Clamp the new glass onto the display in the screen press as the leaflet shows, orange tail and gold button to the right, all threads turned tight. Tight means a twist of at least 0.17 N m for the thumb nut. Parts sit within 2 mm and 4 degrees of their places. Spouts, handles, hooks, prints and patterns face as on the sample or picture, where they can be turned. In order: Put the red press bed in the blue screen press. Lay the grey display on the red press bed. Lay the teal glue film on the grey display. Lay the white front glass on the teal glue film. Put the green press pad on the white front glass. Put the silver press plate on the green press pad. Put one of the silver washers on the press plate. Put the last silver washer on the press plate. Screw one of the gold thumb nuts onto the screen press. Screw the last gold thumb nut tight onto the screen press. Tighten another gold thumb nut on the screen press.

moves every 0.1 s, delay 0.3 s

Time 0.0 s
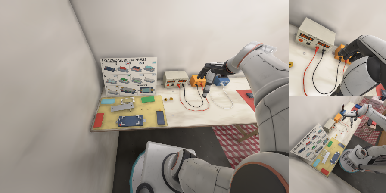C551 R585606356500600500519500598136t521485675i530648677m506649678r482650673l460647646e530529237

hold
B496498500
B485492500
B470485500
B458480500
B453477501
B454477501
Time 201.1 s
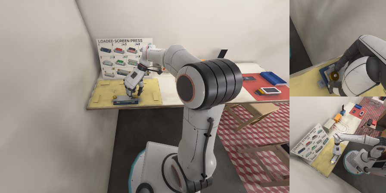C551 R479632357500600500421500439014t522540676i522590678m509561606r486557593l470555585e528536287

R501499500500521501500t500504499i500495498m500500499l500500499
R501499500501526501500t502514496i502485495m500500496r500500497l500501497
R501499499501530501500t504523493i504476491m500499495r500500496l501500496
R501498500501532501500t505525492i504474491m500500495r500500496l501501496
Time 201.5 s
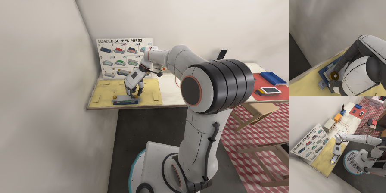C551 R479632357501600500413500450011t521542677i522587679m509561606r486557593l470555585e530534283

R502498500501533500500t507526492m500500495r500500496l501501496
R502498500502533500500t508526492m500500495r500500496l501501496
R502498501502532501500t511526492m500500496r500501496
R503498502502532500500t515526492m500500496r500501496l500501497
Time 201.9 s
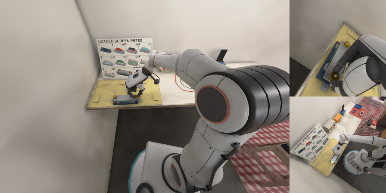C551 R479632357500600499400500491007t517544676i523584678m509561601r486557590l470556581e533530272

R503498501502532500500m500500496r500501496l500501497
R502498500502530500500
R503498500502526500500m500500496r499501497l500501497
R502498499501523499500
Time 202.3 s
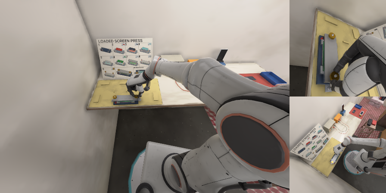C551 R479632357500600498411501545008t517544676i522585678m509562595r486558584l470558576e537528258

R502498499501520499500m500501497r499502498l500501498
R501498499501519500500
R501498498501519500500m500502499r500502499
R502498499501518499500
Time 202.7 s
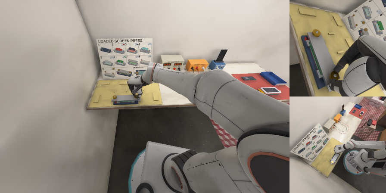C551 R479632357500600499431501572008t520544676i522585678m509562591r486559581l469559573e539527249

R502498499501518499500
R502498499500519499500t512526492
R501499499500495500500
Rt515526492
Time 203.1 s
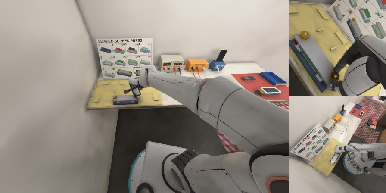C551 R479632357499600500456500590009t517544676i522585678m509564589r486560580l469559572e541528245

hold
hold
hold
Rt514526491
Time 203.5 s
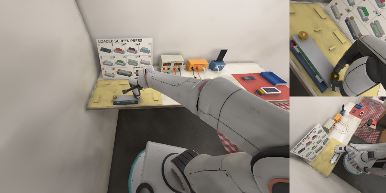C551 R479632357499600500456500590009t516544676i522585678m509564589r486561580l469559572e541528245

Rt508515496i502486495
Rt500501500i500499500
Rt500499500i500501500
Rt501498500i500501500
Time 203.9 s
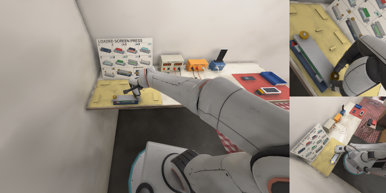C551 R479632357499600500454500589009t517544676i522585678m509564589r486561580l469559572e541528245

Rt501498500i500501500
Rt501498500i499502500
Rt502493500i499510499m500500503r500498503l500499502
Rt503488501i499517499m500498509r500499505l501497508
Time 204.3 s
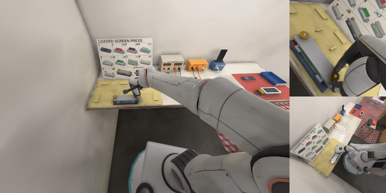C551 R479632357499600500455500589013t517542676i522588679m509564589r486561580l469559572e541528245

Rt503484500i499518499m500499506r500499505l500499506
Rt502490500i500511500m499499509r500498509l500499503
Rt501496500i500503500m499500508r500498507l501498504
Rt501500500r500499507l502498504
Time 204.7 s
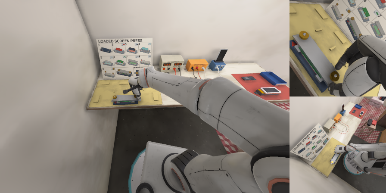C551 R479632357499600500455500589027t519533677i521601678m509563595r486559584l469557577e541528245

Rm500500504r500500503l501499505
Rr500500502
hold
R501499500
